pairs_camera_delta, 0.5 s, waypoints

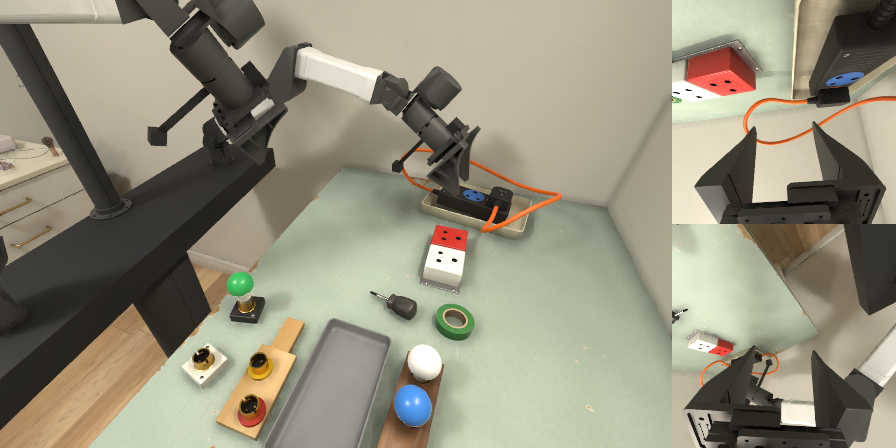R -156 -140 564, 37 38 85, -49 -70 53, 75. L 276 -90 694, 70 72 -2, 55 -51 66, 75. Camera 466, -3 -81 -59

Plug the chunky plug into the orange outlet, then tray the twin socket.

R: position x=+0 y=+0 z=+0 | L: position x=-67 y=-9 z=-23 rotation rx=+3.0 ry=-4.9 rz=+1.9
